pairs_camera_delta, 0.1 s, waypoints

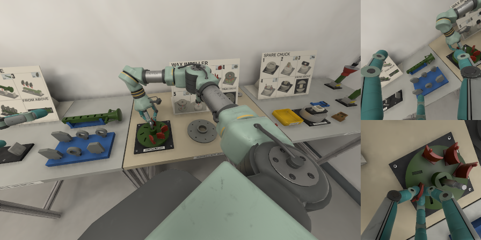R -151 7 638, 24 79 56, -73 53 -43, 4, tips 0 -11 147, 7 5 146, -9 5 145. L -376 -11 246, -3 -38 92, 100 -2 3, 142, tips 0 82 147, 71 -41 147, -71 -41 147. Base. Head -40 46. Camera 519, 0 -70 -72

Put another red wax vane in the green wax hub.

R: position x=+0 y=+0 z=-1 rotation rx=-0.3 ry=+0.3 rz=+0.3 grip=+4 thumb thumb_x=+0 thumb_y=-2 thumb_z=+0 index index_x=+2 index_y=+1 index_z=+0 middle middle_x=-2 middle_y=+1 middle_z=+0 | L: position x=+0 y=+0 z=+0 | base forward=+0 left=+0 turn_left=+0.0 | head pan=+0.3 tilt=+0.0
